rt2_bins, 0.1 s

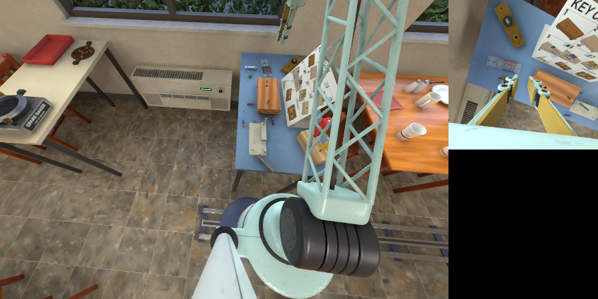R 1039 -67 274, -2 -1 -100, -97 -25 2, 29. Base. Camera 41 214 793, 43 3 -90, 6 -100 0

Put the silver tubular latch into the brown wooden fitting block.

0 141 141 124 128 128 119 213 128 128 128
